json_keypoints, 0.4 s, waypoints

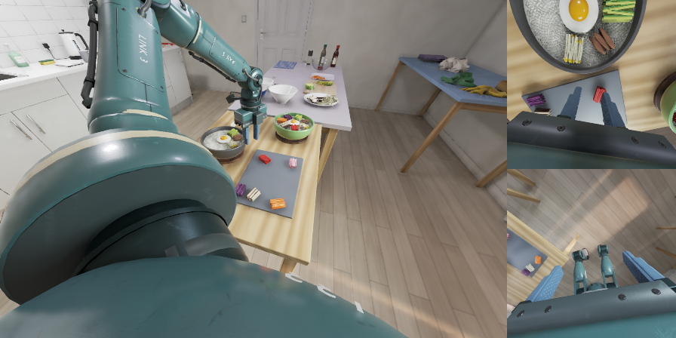R 410 -73 350, 0 0 -100, 0 -100 0, 110. L 398 510 110, 1 0 -100, 99 10 1, 37. Base. Head 53 43. Camera 79 66 463, 44 59 -68, 80 -60 0
{"right": {"points": [410.0, -72.8, 470.0, 410.0, -7.8, 350.0, 410.0, -137.8, 350.0]}, "left": {"points": [396.9, 510.4, 230.4, 426.4, 513.1, 110.8, 370.1, 507.3, 110.1]}, "base": [0.0, 0.0, 0.000], "head": [0.932, 0.751]}

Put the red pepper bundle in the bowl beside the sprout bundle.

{"right": {"points": [410.1, -72.7, 470.0, 410.1, -7.6, 350.0, 410.1, -137.6, 350.0]}, "left": {"points": [433.8, 470.9, 185.3, 463.5, 472.2, 65.6, 406.9, 468.4, 65.0]}, "base": [0.0, -0.1, 0.000]}
